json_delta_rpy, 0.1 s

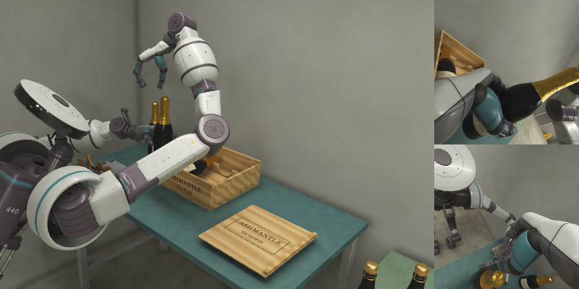R 598 58 526, 0 1 -100, -56 83 0, 47, tips 21 25 153, 30 92 155, 6 91 154. L 645 51 274, -36 -93 -1, -93 36 11, 78, tips 14 -9 153, 28 -107 155, 5 -109 155. Base. Camera -405 -1176 930, 69 61 -38, 67 -74 4

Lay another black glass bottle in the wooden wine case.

{"left": {"position": {"x": 22.3, "y": -5.2, "z": -0.1}, "rotation": {"roll": 2.0, "pitch": 2.8, "yaw": 1.1}, "grip": 0.53}}
